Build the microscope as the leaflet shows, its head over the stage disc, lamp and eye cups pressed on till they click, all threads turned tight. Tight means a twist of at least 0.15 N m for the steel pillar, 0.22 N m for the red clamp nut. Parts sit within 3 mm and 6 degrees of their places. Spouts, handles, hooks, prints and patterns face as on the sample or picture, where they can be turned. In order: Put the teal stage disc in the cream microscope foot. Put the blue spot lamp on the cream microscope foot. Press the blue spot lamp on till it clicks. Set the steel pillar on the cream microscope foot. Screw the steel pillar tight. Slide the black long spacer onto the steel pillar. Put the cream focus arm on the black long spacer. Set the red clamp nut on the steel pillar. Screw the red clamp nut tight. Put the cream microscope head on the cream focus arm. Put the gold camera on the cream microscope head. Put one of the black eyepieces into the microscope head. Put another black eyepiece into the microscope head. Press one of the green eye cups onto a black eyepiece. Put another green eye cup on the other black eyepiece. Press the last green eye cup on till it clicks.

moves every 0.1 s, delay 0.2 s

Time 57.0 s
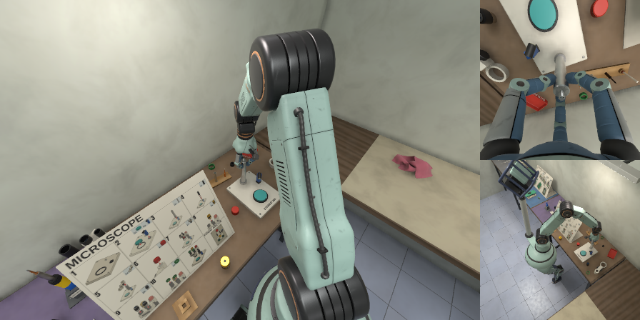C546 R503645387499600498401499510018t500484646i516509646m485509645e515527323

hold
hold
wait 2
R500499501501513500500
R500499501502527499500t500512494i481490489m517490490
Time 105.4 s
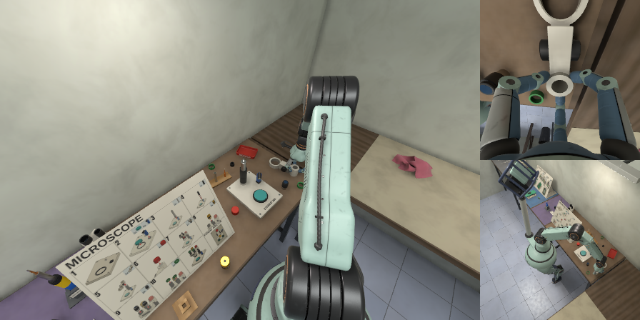C546 R568673404500600500591500540035t500473645i522513645m479513645e547550346

R493469498500491500500
R491472497500487501500
R489479497500483501500
R489483497500481500500
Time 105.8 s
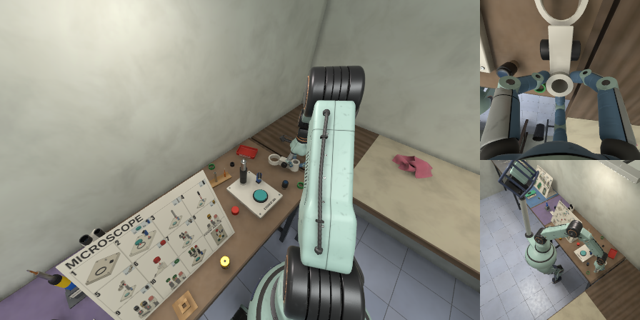C546 R566661404501600500586499552035t500473645i522513645m479513644e544543341

R488484497500481500500
R488484496500482500500i473482482m525484484
R488484496500482500500
R488483496500481500500
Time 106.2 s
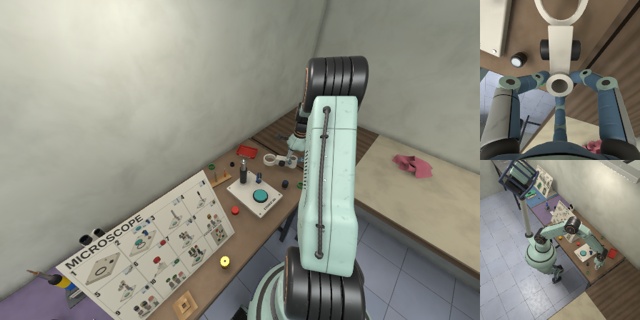C546 R561655402501600500568499573035t500473645i522513645m479512644e541538337

R487483496499481501500
R487483497499482501500
R486484497500482501500
R485484496500481500500
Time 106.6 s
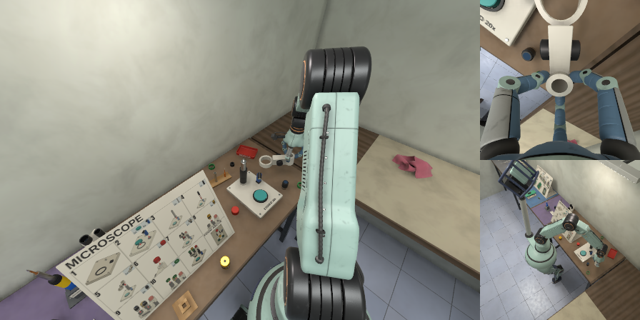C546 R555648401501600500545500589035t500473645i522513645m479512644e538534333

R486485495500481500500
R486487496500482501500
R486488496499482501500i473482482m525485485
R486488496499482500500
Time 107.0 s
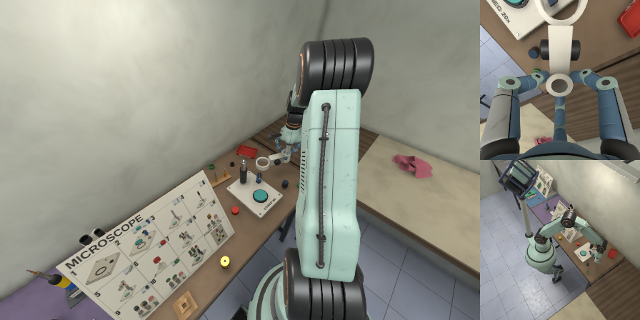C546 R548641399501600500515499599035t500473645i522513645m479512644e534530329

R486489496500481500500
R486491496500481501500
R486492496499482501500
R486493496499482500500
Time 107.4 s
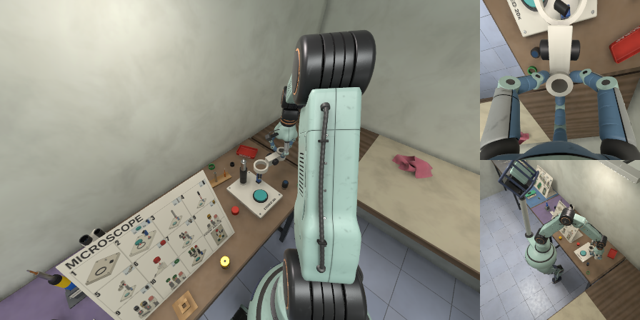C546 R542637397500600500487500599035t500473645i522513645m479512644e531527326

R486493496499481500500i473481482m524484486
R486494495499482500500
R486495495500482501500
R485496496500481501500
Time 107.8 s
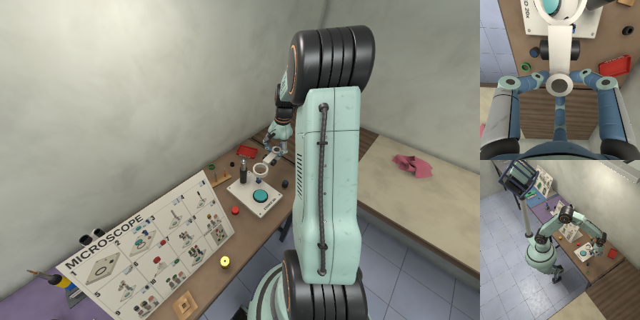C546 R536635396501600500460501592035t500473645i522512645m479512644e529525324

R485496496499481500500
R484495495499482500500
R484494495499482500500
R485494495499482500500
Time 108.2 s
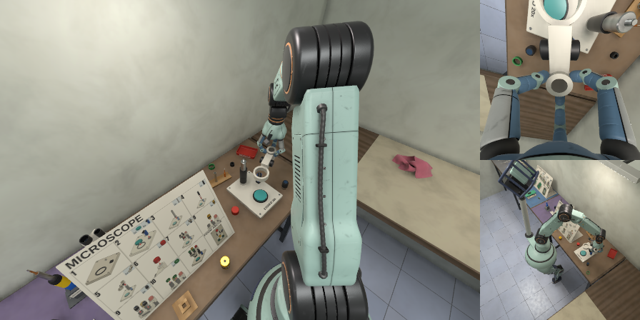C546 R530634394501600500439501579035t500473645i522512645m479512644e526524321

R484494496500481500500
R484493496500481501500
R484492495499482501500
R485491495499482500500
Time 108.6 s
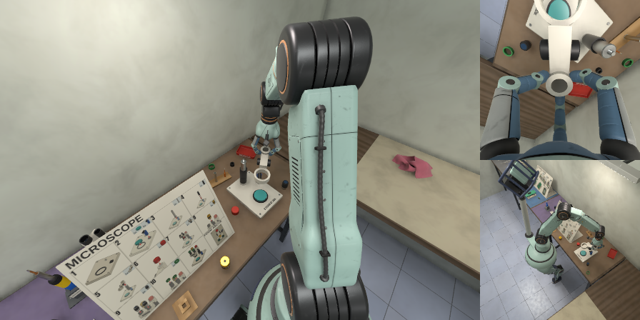C546 R523631392501600500419500559035t500473645i522512645m479512644e524522319

R485490495499481500500
R485490495499481500500
R485490496499482500500
R485489496500482500500
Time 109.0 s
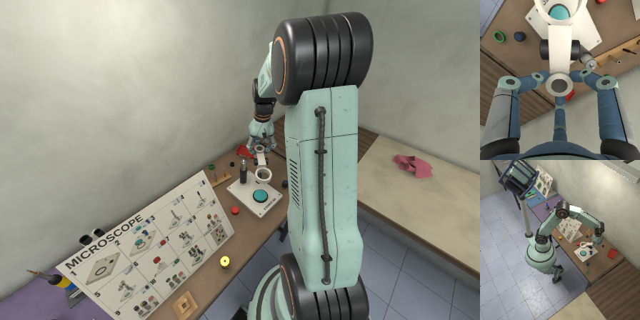C546 R516627390501600499405501531035t500473645i522512645m479512644e522521316

R485488495500481500500
R485489495499481500500
R486489496499482500500
R487490496499482500500
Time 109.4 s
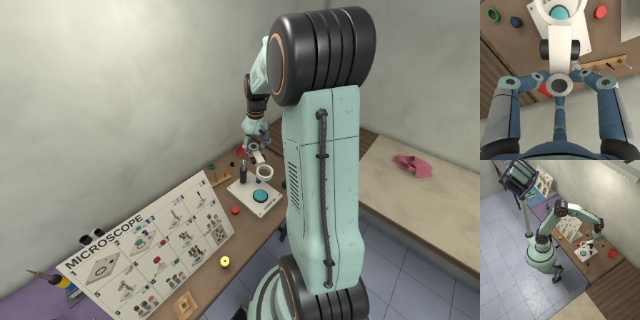C546 R510623388501600500400501507035t500473645i522512645m479512644e520520313

R487492496499482500500
R488495497500483500500
R490500497500486500500t500524488i473481482m523484487
R493510498499491499500
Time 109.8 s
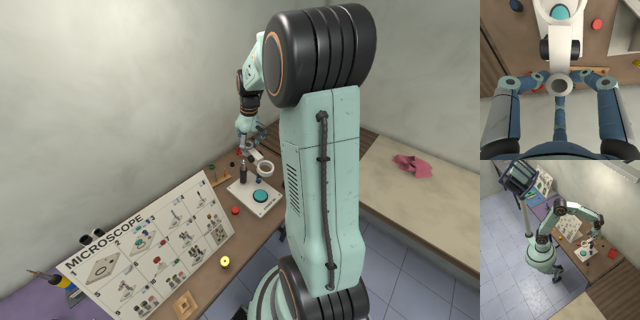C546 R504620387500600500403500478035t500473645i522512645m479512644e518519311

R495518499499495499500
R497519499500498500500
R499514499
R501507499
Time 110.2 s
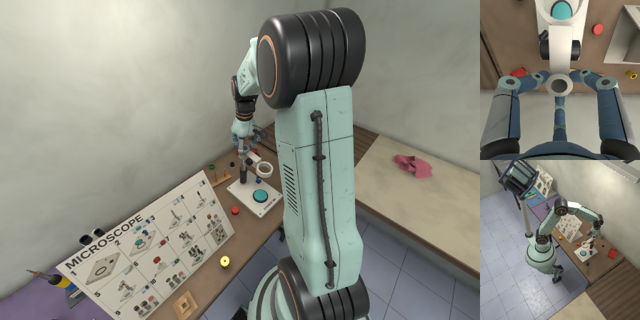C546 R503627386501600499404500471035t500473645i522512645m479512644e517520313

R500502500
R500500500
hold
hold
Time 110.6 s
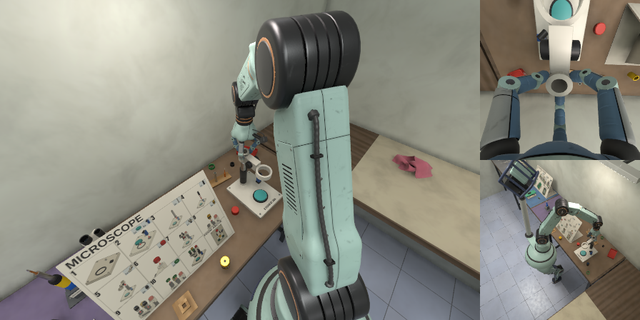C546 R503629386500600500404500471035t500473645i522512645m479512644e517521314

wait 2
R500501500498499498500
R499503501497498496500
R499504501496498496500
R499504501496499496500
R500504501
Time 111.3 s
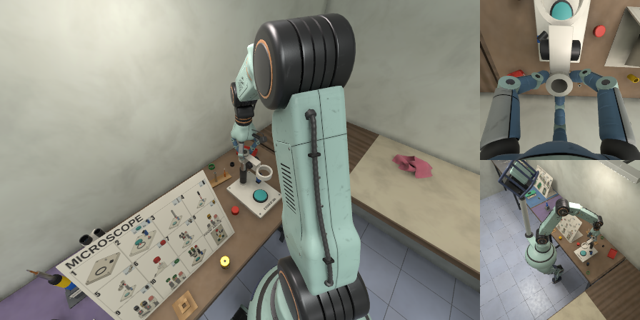C546 R502630387504600497405502469035t500473645i522512645m479512644e515522317

R500504500499500499500
R500504499
R500504499
R500504500
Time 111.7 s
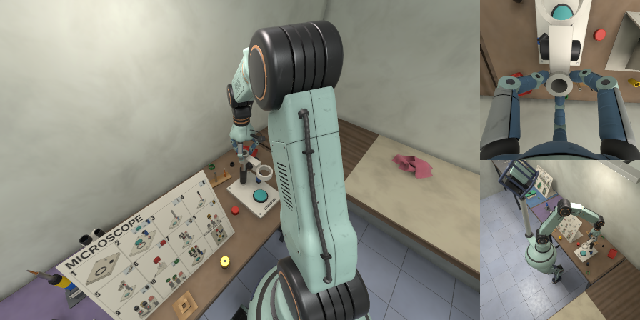C546 R502632387506600494405504469035t500473645i522512645m479512644e515524319

R500504500
R500502500m523485488
R500500500
hold
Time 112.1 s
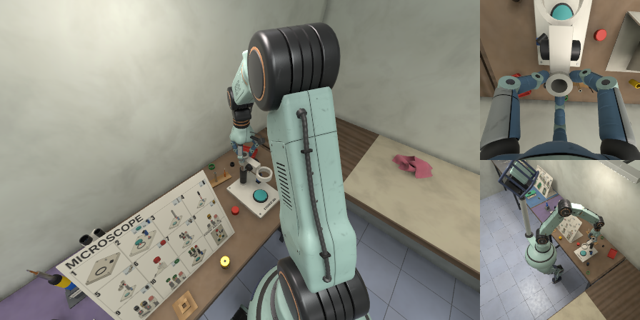C546 R502634387506600494405504469035t500473645i522512645m479512644e515524319

hold
R500506500
R500514500
R500518500
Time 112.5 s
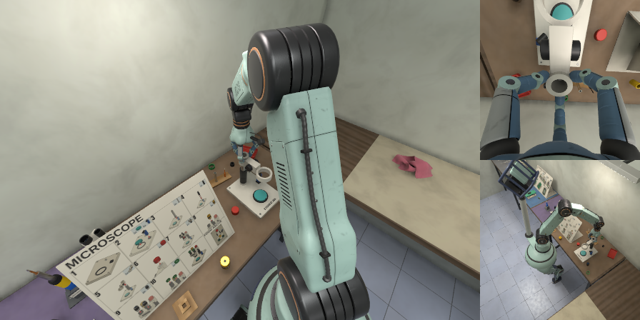C546 R502635387506600494405504469035t500473645i522512645m479512645e514525320

R500517500
R500513499
R500509500
R500505500
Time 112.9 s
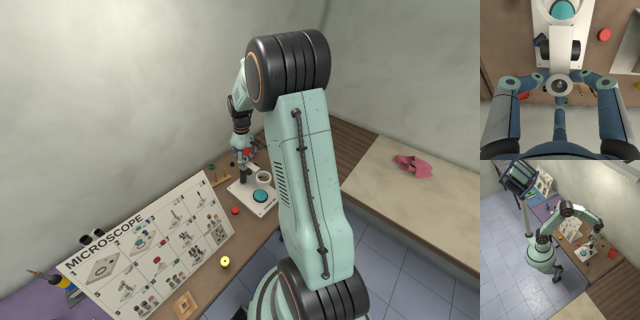C546 R502643387506600494405504469035t500473645i522512645m479512645e513527323

hold
hold
R500499500
hold
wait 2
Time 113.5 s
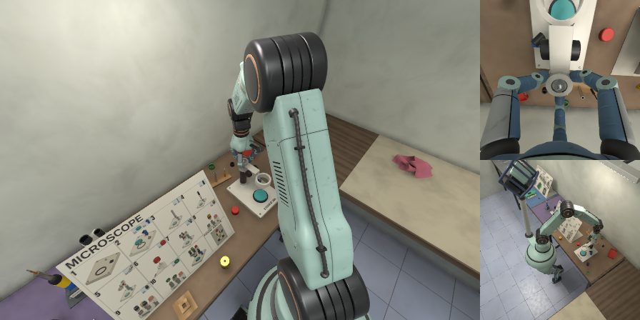C546 R502644387506600494405504469035t500473645i522512645m479512645e513528324

R500499500
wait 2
Rt501525487i473480481
R500500500500500500500t500518492i480485488m516490492
R500501500t500505498i494495497m505497498
R500502500t500499500i501501500m499500500
Rt500497500i503502500m497501500
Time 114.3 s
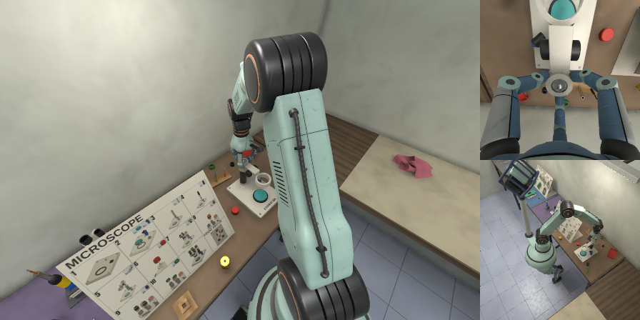C546 R502644387506600494405504469036t500472645i523512645m479512645e513528324

R500500500t500495500i505503500m494503500
R500491500t500493501i507504501m492505501
R500482498500499500500t500497501i504503501m495503502
R499478493500497500500t500500501
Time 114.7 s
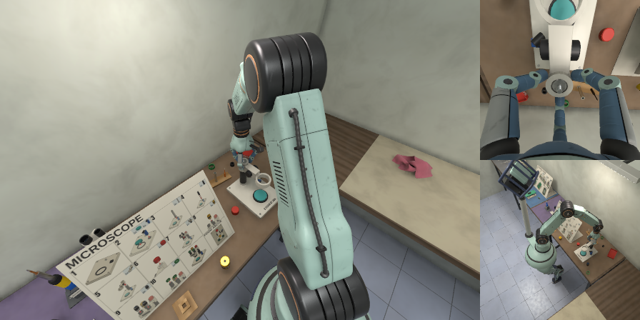C546 R502642387506600494405504469048t500467646i528515645m473515645e513527323

R498479487500494501500
R496490479500489502500
R494500472500485502500
R493504468501482502500
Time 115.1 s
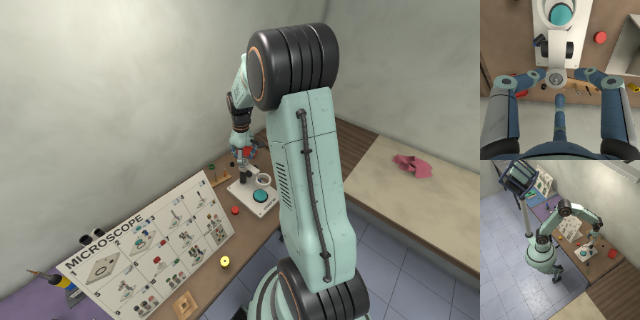C546 R502635383505600495407503462052t500466647i530517646m470517647e515522316

R492504467501481502500
R493505469501482502500
R494509473500482502500
R495516476500481502500
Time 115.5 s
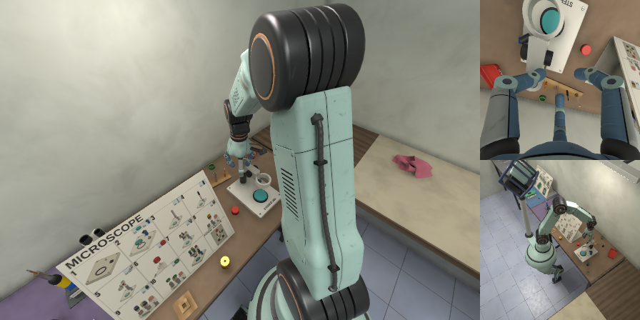C546 R498637369503600498421501439051t500467647i530517646m470517647e515517307

R496525478501481502500
R496533479502482501500
R496538480502482501500
R495538482502481501500
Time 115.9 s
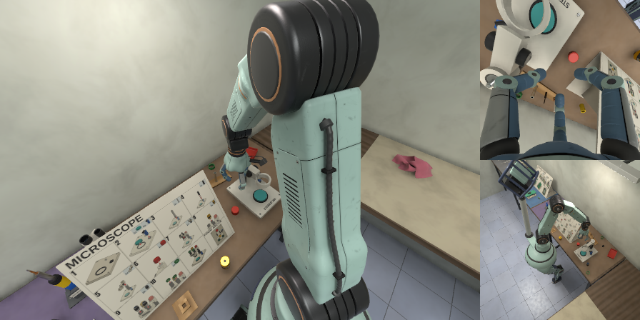C546 R496645359501600499441500420051t500467647i530517646m470517647e513517306

R497537484501482500500
R498536488500486500500
R498534492499491500500
R499525496499496500500
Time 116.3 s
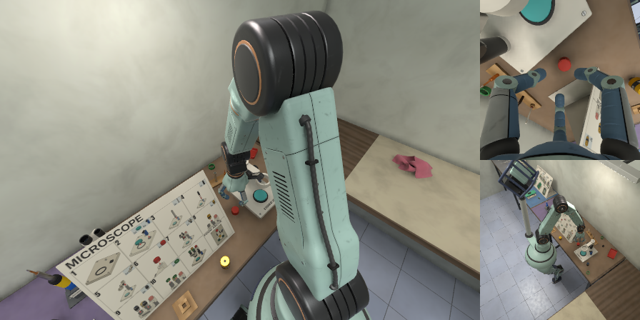C546 R494662351500600501464501407051t500467647i530517646m470517647e508523314

R500516499
R500508500
R500503500
hold
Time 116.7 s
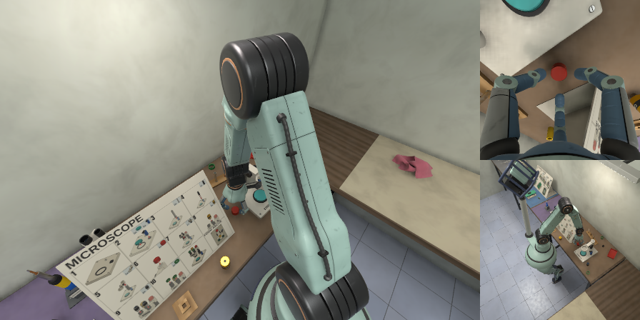C546 R494671350500600500470500405051t500467647i530517646m470517647e505528320

hold
R499505501
R499510501499501499500t500504500i496498500m504498500
R499515501
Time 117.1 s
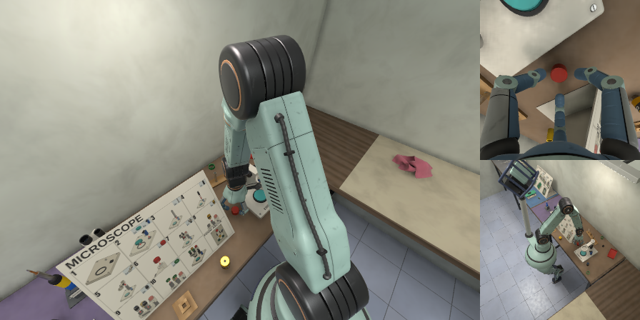C546 R494673350500600500469500405051t500467647i530517646m471517647e504529321

R499518500500500500500t500501500i499500500m501500500
R500515500t500504499i496498499m505497498
R500510500t500505500i497498500m504498500
R500505500
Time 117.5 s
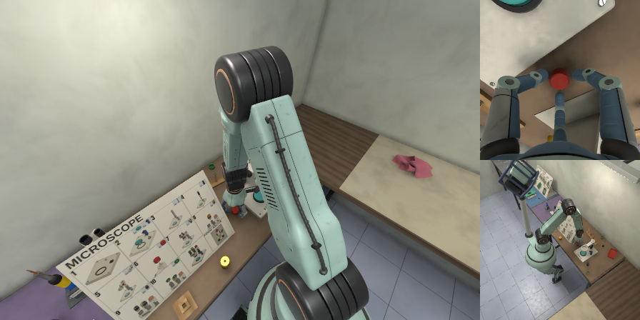C546 R494679350500600499469500405044t500470646i527516646m474515646e502534326

R500501500500501500500t500504501i497498501m503499501
R500500500t500505500i497498500m504498500
R500500500500500500500t500505500i496498500m504497500
R500500500500499500500t500506500i496498500m504497500
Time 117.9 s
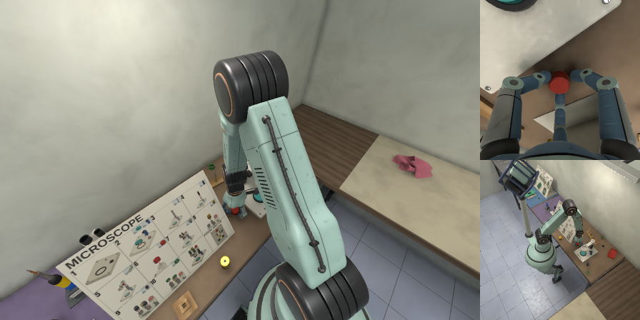C546 R494680350500600499468500405032t500477647i522513646m479512647e501535327

Rt500500499i496498500m499500500
Rt500504498i496497498m505497497
Rt500508496i491494495m511494494
Rm511494495
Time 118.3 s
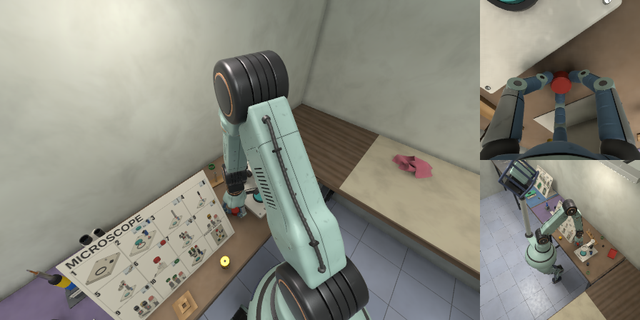C546 R494680350500600499469500405030t500478647i520512647m479512647e501535327

hold
R500495500i492496497
R500487500
R501475502501500500500m509495497
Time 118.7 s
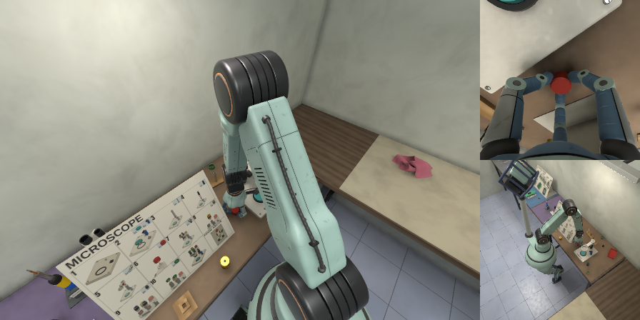C546 R494680350500600499469500405028t500479646i520511646m481511646e502534326

R502462507503498501500
R503454513506496501500
R505452519509495501500
R506453524511495501500t500509497i490494496m511493495
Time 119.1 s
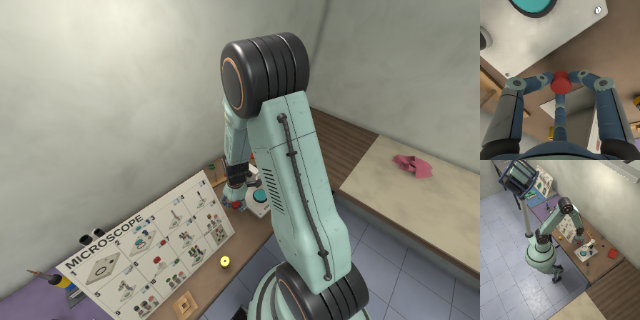C546 R495662354499600506473506404028t500479646i520512646m481512646e508524315

R507453526511495501500t500510496i489493495m512492494
R508456529509495500500i487493494m513492493
R508460534507494499500
R509466538501495497500t500509496i490494495m511493495
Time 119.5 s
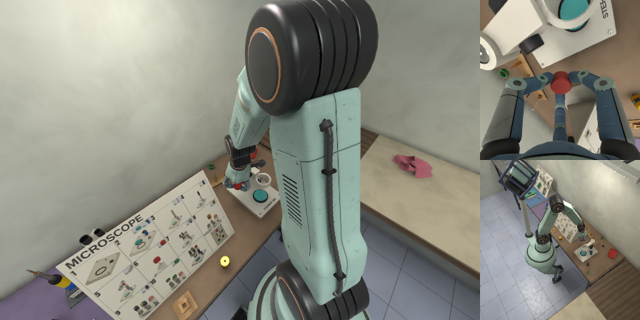C546 R497645365497598519479518404028t500480646i520512646m481511646e516515302

R509472538493496496500
R507476534489497496500
R506478528488497498500
R505485520489497499500t500507497i492495496m509494496
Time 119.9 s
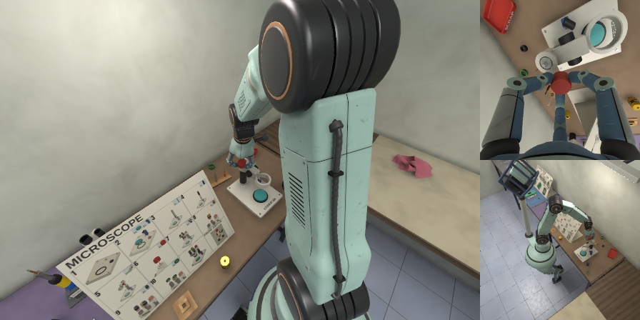C546 R501632380500599512486512402028t500480646i520512646m481511646e517516305

R503498513492498500500
R501509508495499500500
R500513503i491495497
R500511500
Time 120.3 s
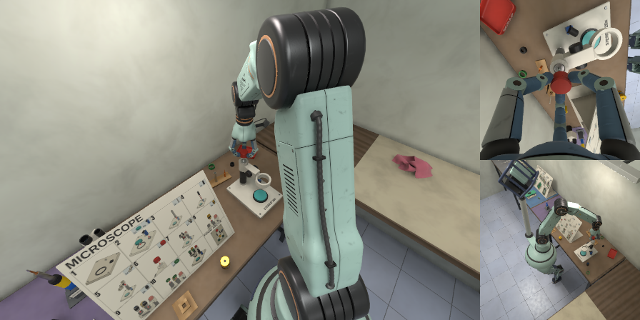C546 R503629386500600500489500401028t500479646i520511646m481511646e517521314

hold
R500502500
hold
hold
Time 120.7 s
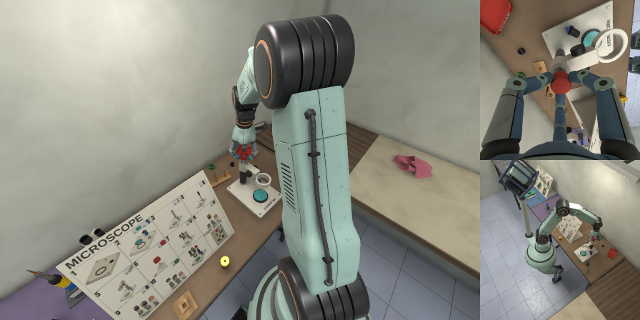C546 R503632387500600500489500401028t500479646i520511646m481511646e516522316

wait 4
R500500499
hold
R500500500
hold
hold
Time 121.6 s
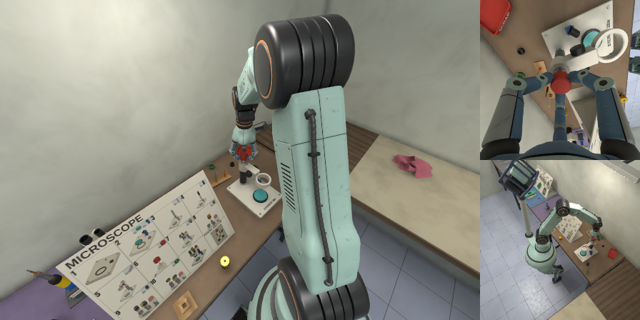C546 R503632386500600500489500401028t500479646i520511646m481511646e516522316

R500502500
R500503501
R500504501500500499500
R499504501499500499500
R499504501
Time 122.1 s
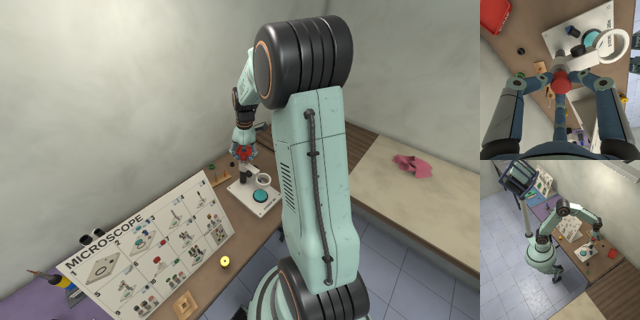C546 R503634387501600499489499401028t500479646i520511646m481511646e516522317

R500504501
R501504500
R500504499
R500504500
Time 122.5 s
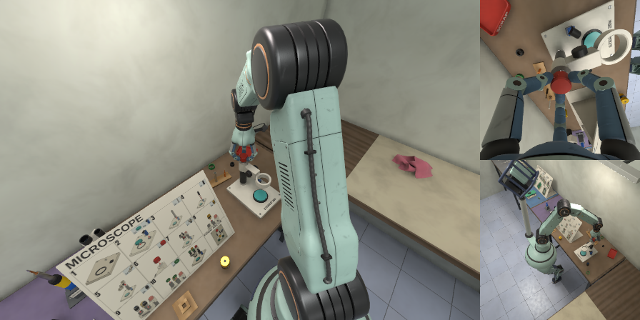C546 R503635387501600499489499401028t500479646i520511646m481511646e516523318

R500504500
R500504500i491496496m508494496
R500504500
hold
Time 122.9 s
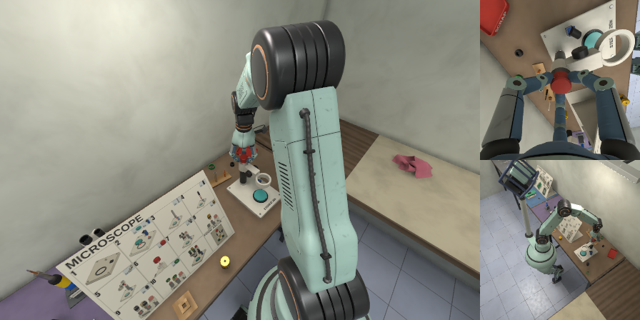C546 R503637387501600499489499401028t500479646i520511646m481511646e515524319

R500500500t500508497i489495496m509493496
Ri489494495m510492495
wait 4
R500500499501505500500i490495496m509494496
R500500499501509500500m510493496
R500500499500511501500
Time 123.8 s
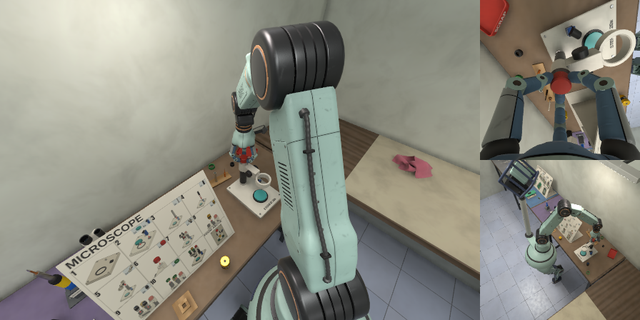C546 R503637387501600499487499401028t500479646i520511646m481511646e516524318

R500500499500511501500t500511496i488494495m512492495
R500500499501511501500t500512495i486493494m513491494
R500500498501514500500t500513494i485492492m515491492
R500500498500529500500
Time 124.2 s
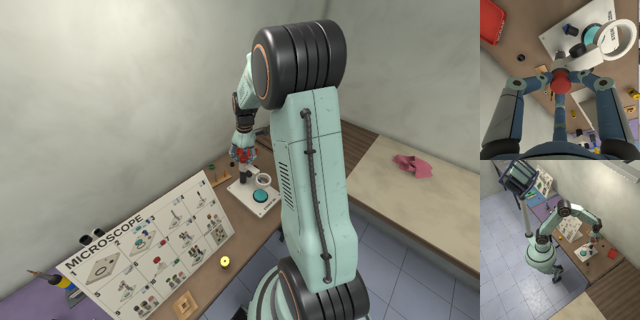C546 R503637387500600500473500404027t500479647i520511646m481511646e516523318

R500500499499545501500i485493493
R500500499499553501500
R500500499500554501500
R499500499500554501500
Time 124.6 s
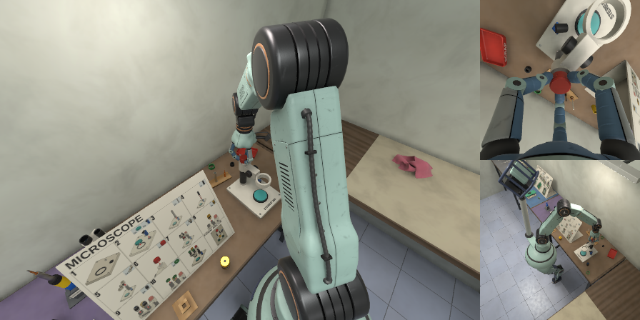C546 R503637386500600500430500429027t500479646i519511645m481510646e516523318

R499500499499555501500
R499500499499555501500
R499500499500554501500
R499500499500554501500
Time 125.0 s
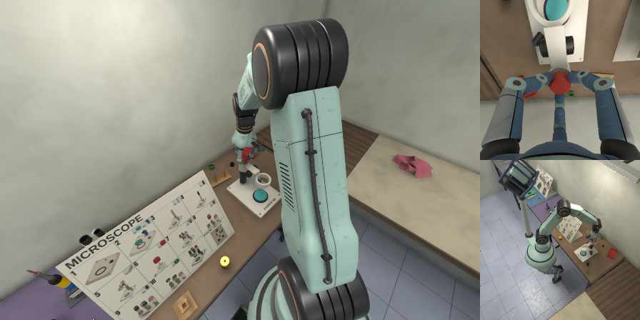C546 R503637386500600500400500502027t500479646i519511645m481510646e516523318

R499500499499555501500
R499500500499555501500
R499500500500555501500
R499500500500555501500
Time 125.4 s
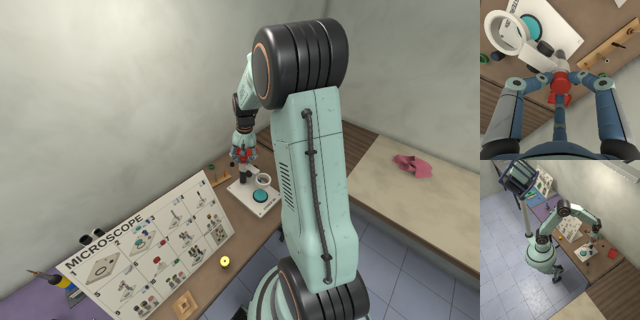C546 R503637386500600500433500574027t500480646i519511645m481511646e516523318

R499500500500555501500
R500500500500554501500
R500500500500555501500
R500500500500555501500
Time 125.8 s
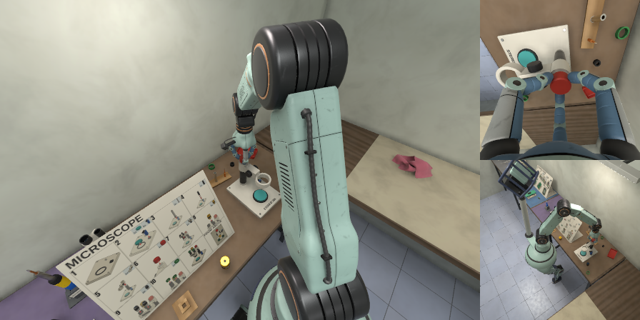C546 R503637386500600500508500600027t500480646i519511645m481511646e516523318

R500500500500554501500
R500500500500555501500
R500500500500555501500
R500500500500555501500
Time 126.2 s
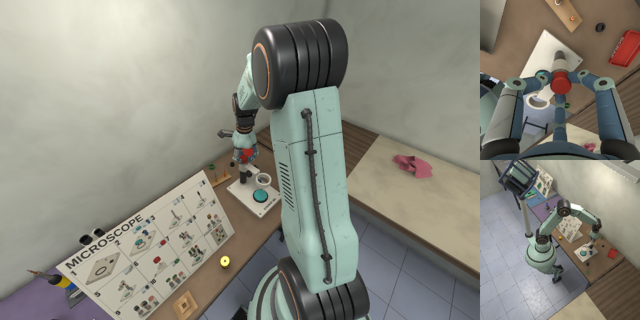C546 R503637386500600500584500555027t500480646i520511646m481511646e516523318

R500500500500555501500
R501500500500555501500
R501500500500555501500
R501500500500555501500
